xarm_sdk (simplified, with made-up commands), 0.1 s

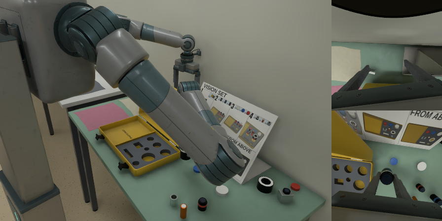R 406 -256 107, 0 0 -100, -19 -98 0, 45. L 723 29 176, 0 0 -100, 0 -100 0, 128. Base. Camera -258 -808 743, 62 63 -47, 71 -70 1
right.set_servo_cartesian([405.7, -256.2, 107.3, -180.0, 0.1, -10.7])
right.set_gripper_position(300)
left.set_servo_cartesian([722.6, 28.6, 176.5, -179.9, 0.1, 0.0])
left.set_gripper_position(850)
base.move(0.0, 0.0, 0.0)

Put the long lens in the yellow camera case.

right.set_servo_cartesian([406.6, -197.1, 107.8, -179.7, 0.2, -10.7])
right.set_gripper_position(233)
left.set_servo_cartesian([722.4, 28.5, 176.3, -179.9, 0.1, 0.0])
